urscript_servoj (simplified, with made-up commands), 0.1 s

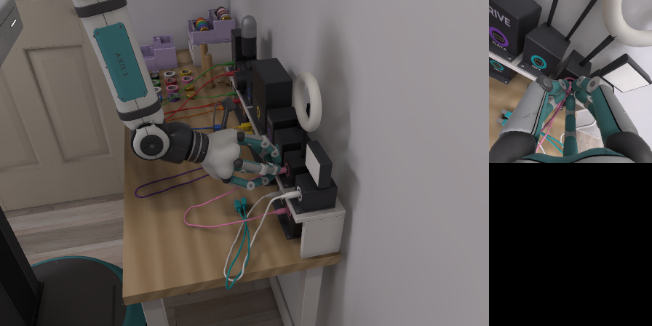R joints 32 62 108 -36 -56 115, 661 -239 162, 90 -1 -43, -14 -95 -28, 17, tips 0 -17 147, 15 -5 146, 10 13 146, -10 14 146, -16 -5 147. Torso joints 820. Base. Camera 469 -896 682, 16 78 -60, 97 -22 -2
servoj([0.5659, 1.0747, 1.8789, -0.6201, -0.9701, 2.0064])
rq_move(228)
set_thumb([0.000, -0.017, 0.147])
set_index([0.015, -0.005, 0.146])
set_middle([0.010, 0.013, 0.146])
set_ring([-0.010, 0.014, 0.146])
set_little([-0.016, -0.005, 0.147])
set_torso([0.820])
set_base([0.000, 0.000, 0.0000])

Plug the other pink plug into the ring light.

servoj([0.5840, 1.1375, 1.8655, -0.6133, -1.1085, 1.9758])
rq_move(219)
set_thumb([0.000, -0.021, 0.147])
set_index([0.019, -0.006, 0.146])
set_middle([0.012, 0.016, 0.146])
set_ring([-0.012, 0.017, 0.146])
set_little([-0.019, -0.007, 0.147])
set_base([0.000, 0.000, -0.0004])
